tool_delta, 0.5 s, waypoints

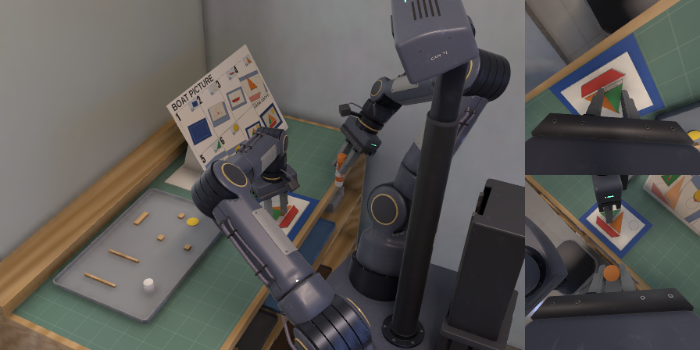R 191 923 1282, -49 86 -15, -36 -4 93, 23. L 24 1020 1218, 7 100 4, -88 8 -46, 31. Base. Camera 1053, -1 60 80, 100 1 0

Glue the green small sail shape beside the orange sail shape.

R500500500500500500477 L502501511501501500515 B500500500
